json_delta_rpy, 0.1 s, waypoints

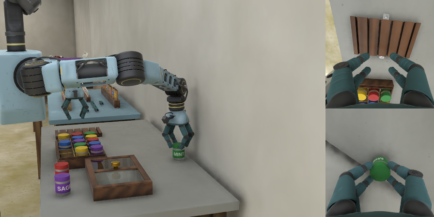R 587 -184 60, 4 -2 -100, -47 88 -4, 30, tips 18 -22 131, 19 24 131, -19 24 131, -19 -23 131. L 339 329 106, 0 0 -100, 99 -14 0, 43, tips 19 29 131, 19 -30 131, -19 -29 131, -19 29 131. Base. Camera -191 -1530 502, 46 87 -19, 88 -47 -1

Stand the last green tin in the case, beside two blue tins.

{"right": {"position": {"x": -6.1, "y": 4.2, "z": 37.5}, "rotation": {"roll": 0.5, "pitch": 0.0, "yaw": 0.0}, "grip": 0.10, "thumb": {"thumb_x": 0.1, "thumb_y": 12.1, "thumb_z": -4.4}, "index": {"index_x": 0.0, "index_y": -18.5, "index_z": -6.3}, "middle": {"middle_x": 0.0, "middle_y": -18.9, "middle_z": -6.3}, "ring": {"ring_x": 0.0, "ring_y": 18.7, "ring_z": -6.5}}, "left": {"position": {"x": 0.1, "y": 0.6, "z": -0.3}, "rotation": {"roll": 0.1, "pitch": 0.0, "yaw": -0.2}, "thumb": {"thumb_x": 0.0, "thumb_y": -0.1, "thumb_z": 0.0}, "index": {"index_x": 0.0, "index_y": 0.7, "index_z": 0.0}, "middle": {"middle_x": 0.0, "middle_y": 0.1, "middle_z": 0.1}, "ring": {"ring_x": 0.0, "ring_y": -0.4, "ring_z": -0.1}}, "base": {"forward": -0.2, "left": 0.2, "turn_left": 0.0}}
